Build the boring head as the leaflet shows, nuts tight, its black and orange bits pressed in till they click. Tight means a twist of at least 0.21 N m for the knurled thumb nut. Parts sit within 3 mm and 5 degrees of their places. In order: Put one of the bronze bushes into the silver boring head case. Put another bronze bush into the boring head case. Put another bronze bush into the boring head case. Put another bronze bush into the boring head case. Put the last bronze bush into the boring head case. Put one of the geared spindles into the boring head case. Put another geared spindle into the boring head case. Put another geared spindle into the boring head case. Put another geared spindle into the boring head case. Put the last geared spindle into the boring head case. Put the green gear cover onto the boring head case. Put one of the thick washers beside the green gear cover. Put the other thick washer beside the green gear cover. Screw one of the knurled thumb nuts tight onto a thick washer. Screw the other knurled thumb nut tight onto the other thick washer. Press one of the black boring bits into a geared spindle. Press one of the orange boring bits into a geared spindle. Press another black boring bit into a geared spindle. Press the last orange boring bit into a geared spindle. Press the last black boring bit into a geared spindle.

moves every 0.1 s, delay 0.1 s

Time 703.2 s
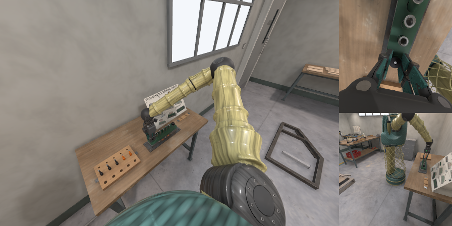C540 R465672386499600500560501420025e566548395

R500499500499552499500e499501500
R500499500499552499500e500503500
R500499500499552499500
R500498500500553499500e500500500
R500498500500553499500
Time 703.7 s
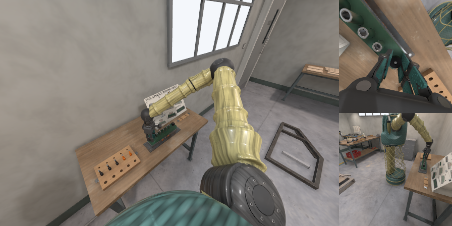C540 R465673386500600500467500406025e565549395

R500498500500552499500e501501500
R500498500500552499500
R500498500500552499500e501501500
R500498500500549499500
R500498500500543499500e501500500
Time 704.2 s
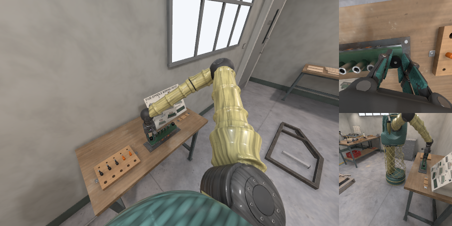C540 R465672386500600500403500474025e566549395

R500498500500539499500
R500498500500537499500e501502501
R500498500500537499500
R500498500500538500500
R500498500500532500500
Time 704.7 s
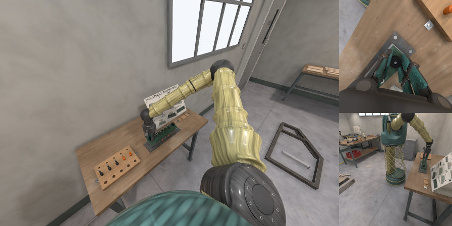C540 R465673386500600500410500543025e566551395

R500498500500518500500e502500499
hold
hold
hold
R500498500500504500514
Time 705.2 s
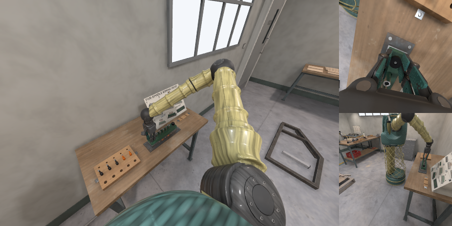C540 R465672386500600500424500565026e566550395

hold
hold
hold
R499495499
R499486499
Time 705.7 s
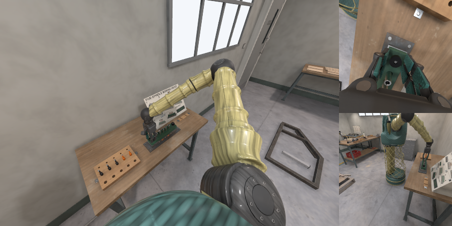C540 R465672386500600500426500567040e566550395

R497475498e506492497
R492463493e504487496
R487462490500492499500e497484497
R485474488500476499500e490487499
R483486487500464500497e485492501
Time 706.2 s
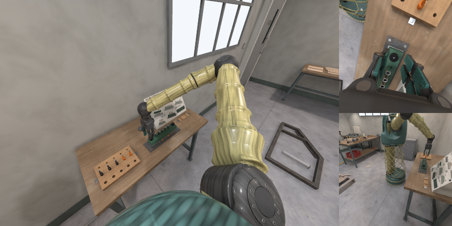C540 R462658384500600500423500564040e568545394

R482492486500460500500e481493502
R480495484500460500500e478495503
R478497482500460500500e476498504
R477499481500460500500
R476500481499460501500
